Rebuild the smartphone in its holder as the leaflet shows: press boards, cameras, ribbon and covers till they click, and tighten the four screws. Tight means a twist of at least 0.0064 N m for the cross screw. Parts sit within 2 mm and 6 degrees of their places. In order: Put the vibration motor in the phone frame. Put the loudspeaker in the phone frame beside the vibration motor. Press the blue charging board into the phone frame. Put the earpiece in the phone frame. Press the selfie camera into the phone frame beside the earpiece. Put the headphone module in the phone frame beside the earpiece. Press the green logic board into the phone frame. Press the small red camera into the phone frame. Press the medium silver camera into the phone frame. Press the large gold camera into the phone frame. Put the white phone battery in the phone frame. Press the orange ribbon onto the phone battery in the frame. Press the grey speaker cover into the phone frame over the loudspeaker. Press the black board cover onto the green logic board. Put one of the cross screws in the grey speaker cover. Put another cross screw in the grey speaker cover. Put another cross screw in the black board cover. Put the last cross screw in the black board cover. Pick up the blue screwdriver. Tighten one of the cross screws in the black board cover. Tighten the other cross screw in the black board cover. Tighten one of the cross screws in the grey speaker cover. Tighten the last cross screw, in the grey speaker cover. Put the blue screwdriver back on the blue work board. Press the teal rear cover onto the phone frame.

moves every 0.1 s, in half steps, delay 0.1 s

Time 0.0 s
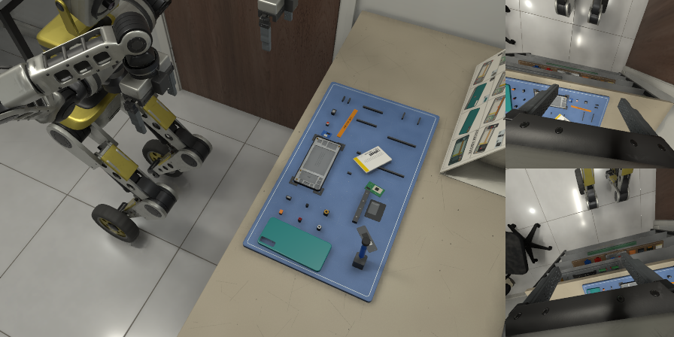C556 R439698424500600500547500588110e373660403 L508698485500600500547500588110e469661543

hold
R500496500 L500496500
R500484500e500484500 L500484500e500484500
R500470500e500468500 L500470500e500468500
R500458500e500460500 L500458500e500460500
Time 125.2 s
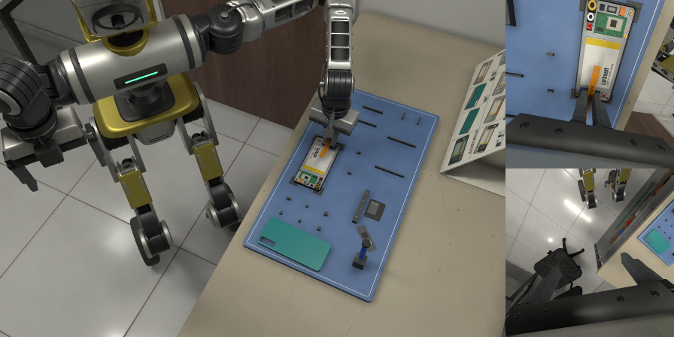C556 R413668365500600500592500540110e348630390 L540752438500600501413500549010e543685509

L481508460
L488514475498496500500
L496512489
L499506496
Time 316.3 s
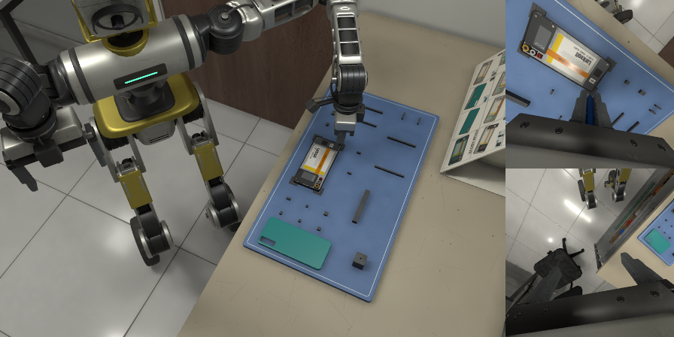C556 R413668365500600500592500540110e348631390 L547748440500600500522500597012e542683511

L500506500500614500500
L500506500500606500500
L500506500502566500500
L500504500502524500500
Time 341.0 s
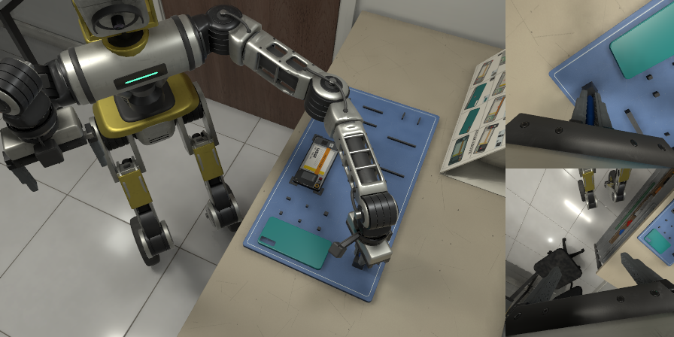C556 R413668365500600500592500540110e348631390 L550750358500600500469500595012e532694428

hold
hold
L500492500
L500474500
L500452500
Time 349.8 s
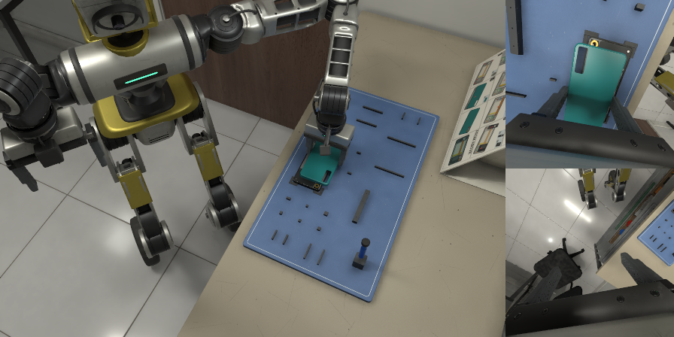C556 R413668365500600500592500540110e348631390 L536753429500600500411500545077e546688500

L476504489
L493506497
L500508500
L500508500
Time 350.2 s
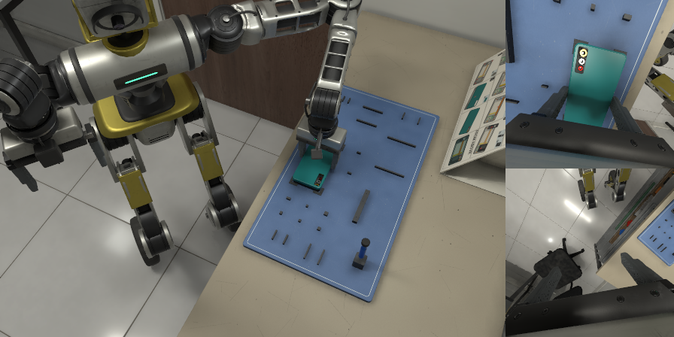C556 R413668365500600500592500540110e348631390 L532754427500600500411500545077e547689497

L500508500
L500506500500500500497
L500506500500500500497
hold
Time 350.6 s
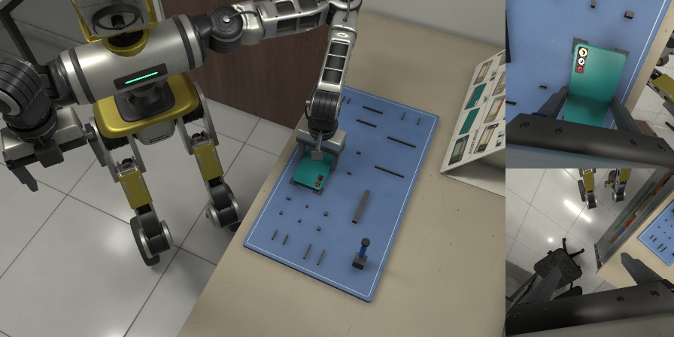C556 R413668365500600500592500540110e348631390 L532756428500600500411500545077e547689497

L500502500
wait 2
L500500500500500500497
hold
L500500500500500500497
L500500500500500500507
hold
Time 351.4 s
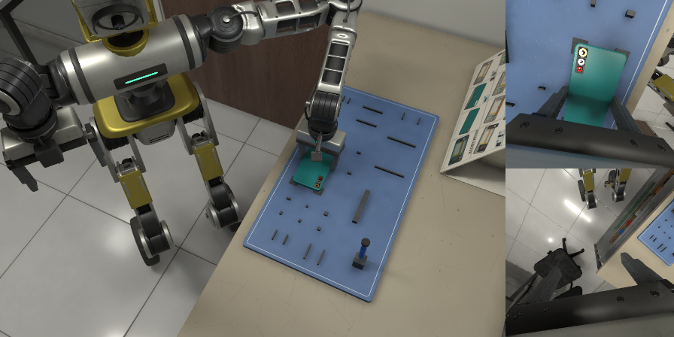C556 R413668365500600500592500540110e348631390 L532756427500600500411500545077e547689497

hold
hold
L500498500
L500492500
L500486500
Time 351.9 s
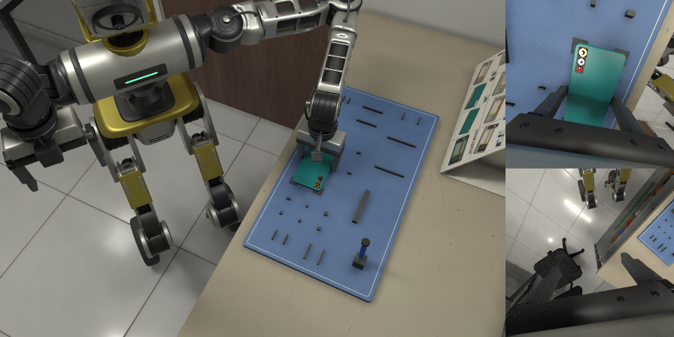C556 R413668365500600500592500540110e348631390 L532756428500600500411500545084e547689497

L500490500
L500496500
hold
L500500502500500500460
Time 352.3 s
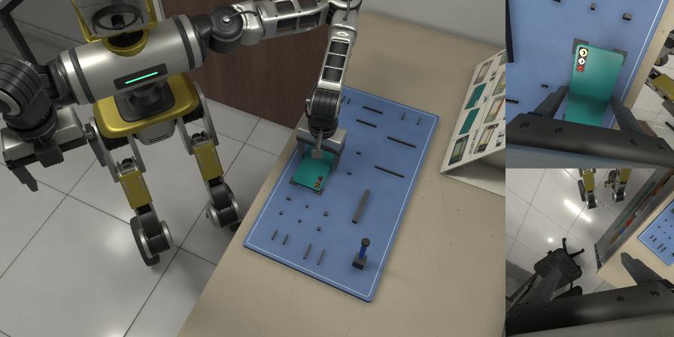C556 R413668365500600500592500540110e348631390 L532754427500600500411500545084e547689498

L500500502500500500460
L500500500500500500460
L500500500500500500460
L500500500500500500468
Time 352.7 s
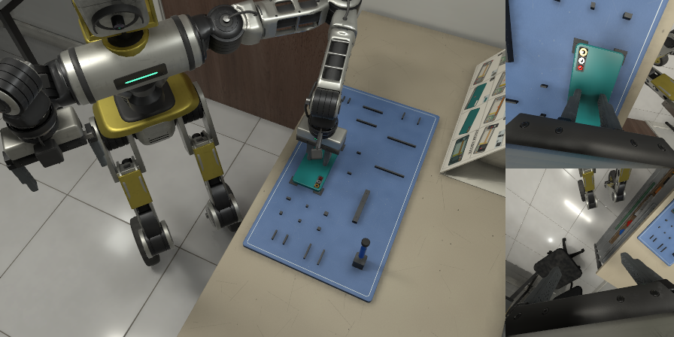C556 R413668365500600500592500540110e348631390 L532754428500600500411500545017e547689498

hold
L500502500
L500504500
L500510500
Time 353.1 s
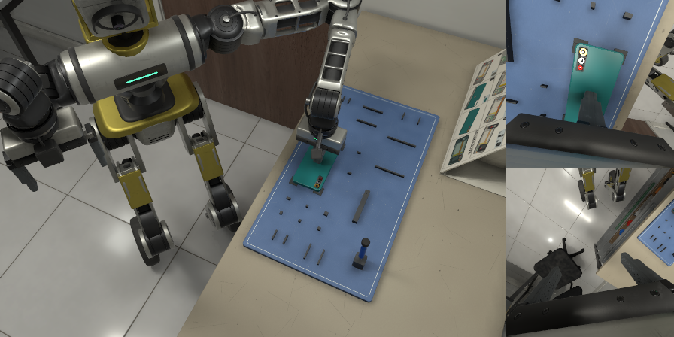C556 R413668365500600500592500540110e348631390 L532754428500600500411500545000e547689498

L500514500
L500518500
L500524500
L500526500
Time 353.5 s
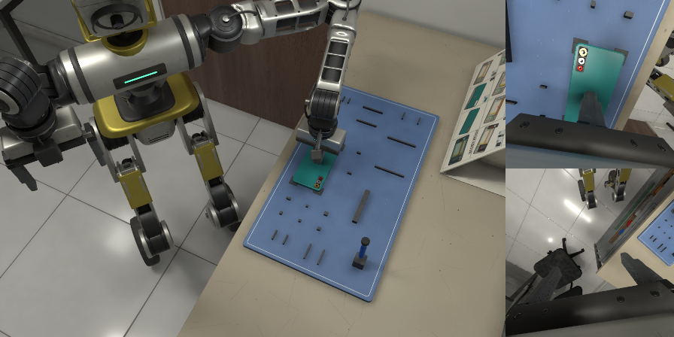C556 R413668365500600500592500540110e348630390 L532755428500600499411501545000e547689498

L500526500
hold
hold
hold
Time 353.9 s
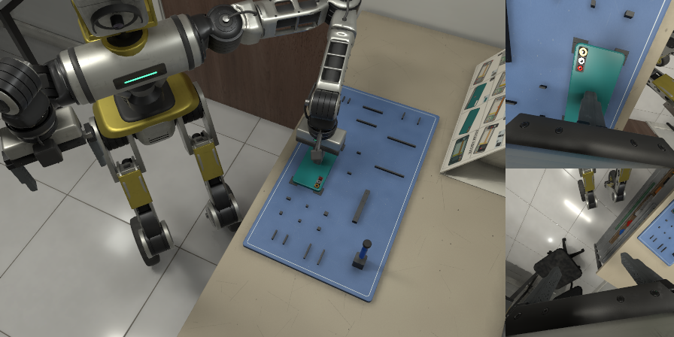C556 R413668365500600500592500540110e348631390 L532755428500600499411501545000e547689498

hold
L500492500
L498458500502500500540
L496426501500500500540
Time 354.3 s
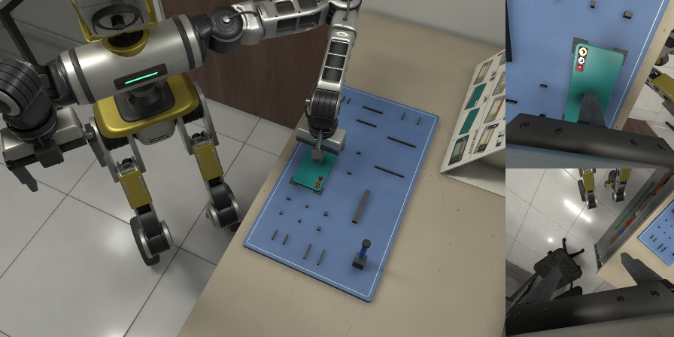C556 R413668365500600500592500540110e348631390 L532753428500600500411500545000e547689498

L489416506500500500540
L484420509500500500516
L480430510
L480448510
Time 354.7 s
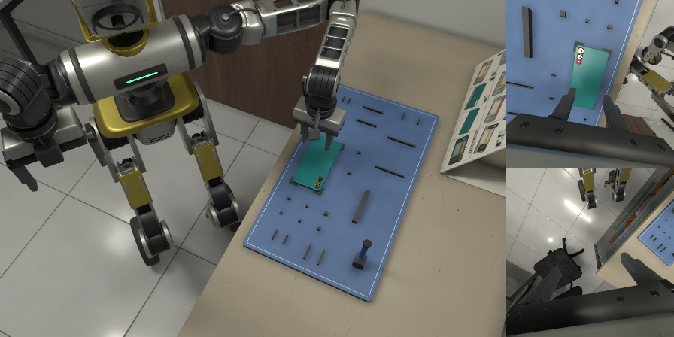C556 R413668365500600500592500540110e348631390 L529736429500600500411500545050e547687499

L484466507
L493484503
L498496502
hold
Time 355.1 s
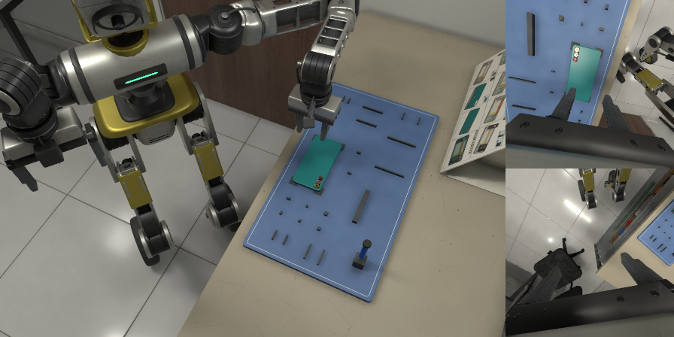C556 R413668365500600500592500540110e348631390 L526729430500600500411500545050e547686499

L500500500
hold
hold
hold
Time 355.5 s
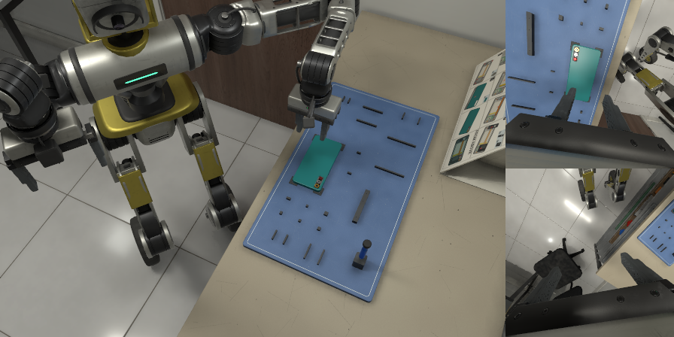C556 R413668365500600500592500540110e348631390 L526729430500600500411500545050e547686499

hold
hold
hold
hold
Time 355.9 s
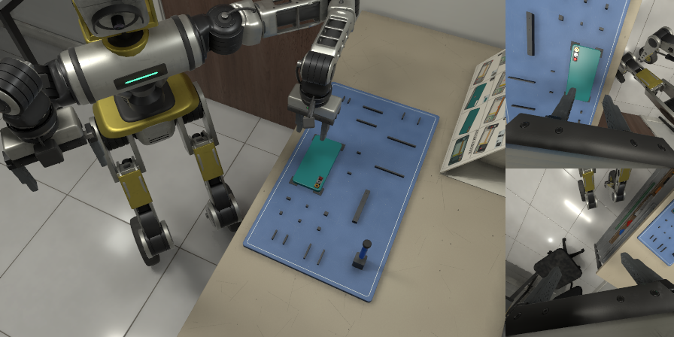C556 R413668365500600500592500540110e348631390 L526729430500600500411500545050e547686499

done
